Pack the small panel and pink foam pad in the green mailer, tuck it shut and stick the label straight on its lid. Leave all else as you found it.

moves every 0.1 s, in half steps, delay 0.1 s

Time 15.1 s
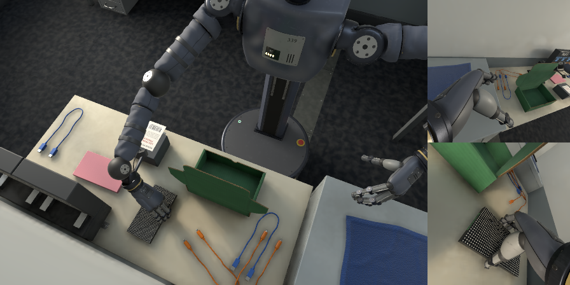C563 R439767324490597478590500457094t515490624i521600626m504599626r487598622l472595606e446704414 L594696327431567529539500592096t515512623i521394624m504394625r488393622l472396602e684651398

Rt501532504i500483502m500492500
Rm500491500
hold
R503494500500502500500
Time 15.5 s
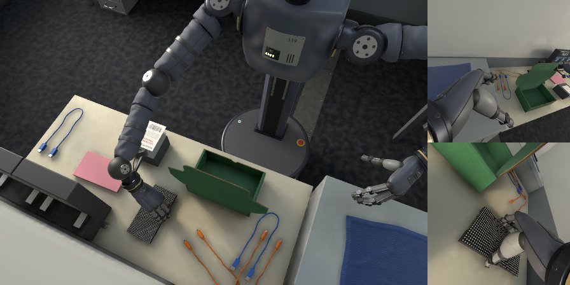C563 R439767324489597478591500458092t515492624i521599625m504599626r487598622l472595606e446704414 L594696327431567529539500592096t515512623i521394624m504394625r488393622l472396602e684651398

R503470500
R499444508503510500500e463478533
R495428526504524502500
R493430553506538505500
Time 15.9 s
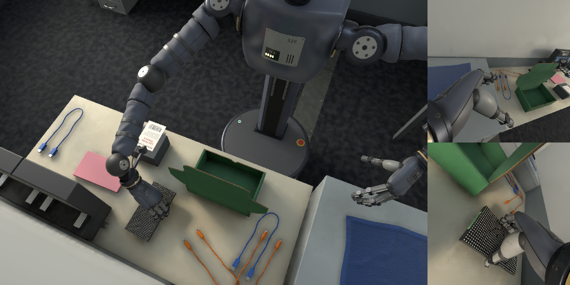C563 R438758327487597481586502450092t516492624i521600625m504599626r487596622l472595606e439700421 L594696326431567529539500592096t515512623i521394624m504394625r488393622l472396602e684651398

R493438576506546505500
R497446592506550505500
R509452604505554504500
R525456609502556503500t499530503i499482502
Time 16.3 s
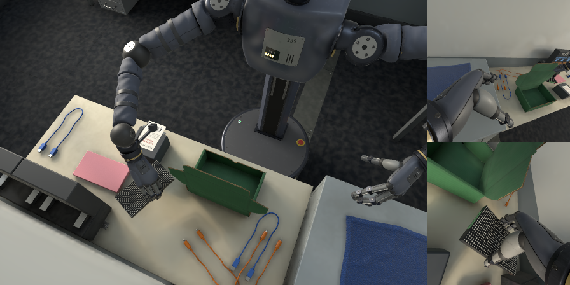C563 R436746346477597492563508422092t516492624i521600625m504599626r487596622l472595606e426694445 L594696327432567529539500592096t515512623i521394624m504394625r488393622l472396602e684651398

R550464608498556501500
R574472594494552502500
R601482569491548502500
R619488540487544500500
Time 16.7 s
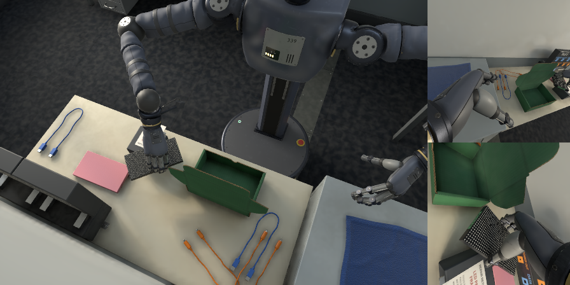C563 R449739366473596497528505404092t515492624i520600625m504599626r487596622l472595606e423690462 L594696327431567529539500592096t515512623i521394624m504394625r488393622l472396602e684651398

R627496509486540498500
R629502485484536499500e525558421
R627506466486534501500e540566391
R623506454486532501500e561568378
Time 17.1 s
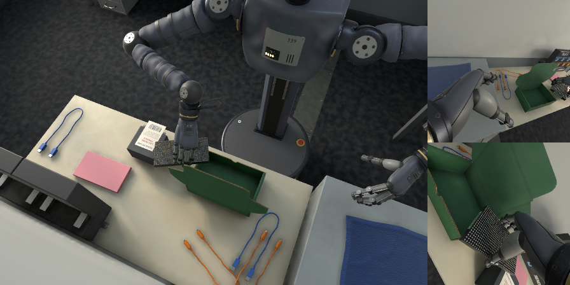C563 R475739365472596494501494400092t515492624i520600625m504599626r487596622l472595606e429702445 L594696327432567529539500592096t515512623i521394624m504394625r488393622l472396602e684651398

R619508442486532501500t498530502r501496500e577566376
R613512437487532500500e593558384
R608514433487534500500e602550397
R596516434489534498500e601536415
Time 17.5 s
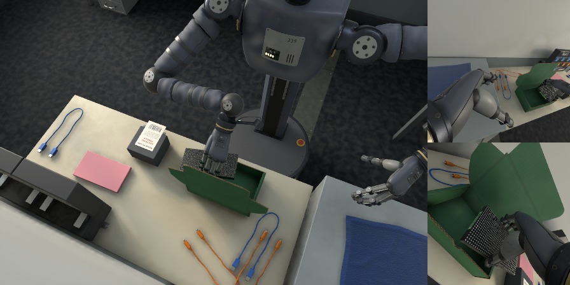C563 R499741352471595491477484404091t514493624i520600625m504600626r488594622l472595606e450715418 L594696327432567529539500592096t515512623i521394624m504394625r488393622l472396602e684651398

R571516448490528500500e579524442
R545516466493522500500e550516470
R522510486497512500500
R509504496t500528503m500490500r500499500
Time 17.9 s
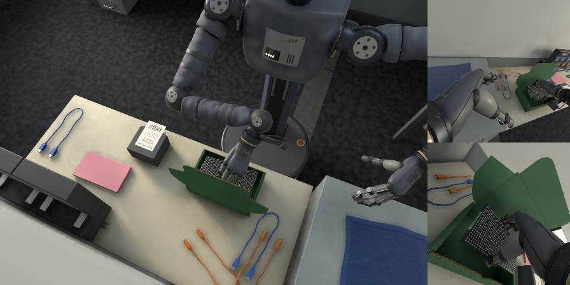C563 R509744345470595492461480410091t514493624i520600625m504600626r488594622l472595606e465718407 L594696326432567529539500592096t515512623i521394624m504394625r488393622l472396602e684651398

hold
hold
hold
Rt501530503
R502502499
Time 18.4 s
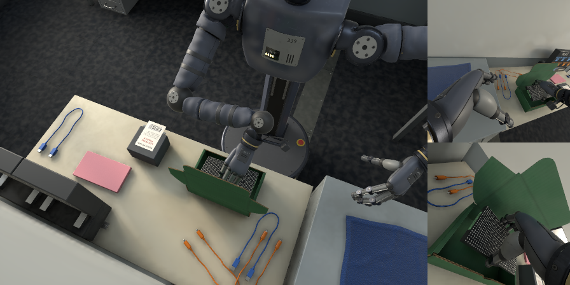C563 R509744344470595491461480410092t514493624i520599625m504599626r488594622l472595606e465718407 L594696327431567529539500592096t515512623i521394624m504394625r488393622l472396602e684651398

R500502497
hold
hold
R503504498
R505522496
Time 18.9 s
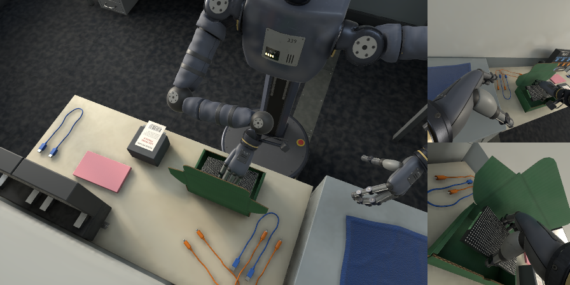C563 R509745344470595491461480410092t514493624i520599625m504599626r488594622l472595606e465719407 L594696327431567529539500592096t515512623i521394624m504394625r488393622l472396602e684651398

R505544494504498499500
R502564493512498496500
R502572493518500491500t502529503m499490500
R501568494518500491500e497512515
